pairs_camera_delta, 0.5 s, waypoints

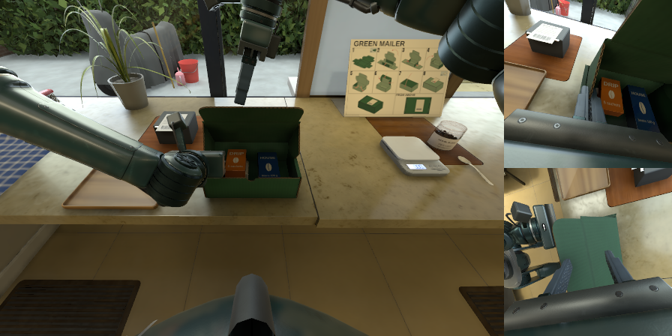R -23 -156 413, -27 78 56, -3 -59 81, 59. L -111 -31 490, 0 -23 97, 100 0 0, 2. Base. Head 0 42. Camera 1336, 0 -74 -67

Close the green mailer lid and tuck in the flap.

R: position x=-15 y=+2 z=+1 rotation rx=-0.1 ry=-0.1 rz=+0.2 | L: position x=+0 y=-1 z=+0 rotation rx=+0.6 ry=-0.4 rz=+0.0 grip=-2 | base forward=+0 left=+0 turn_left=+0.0
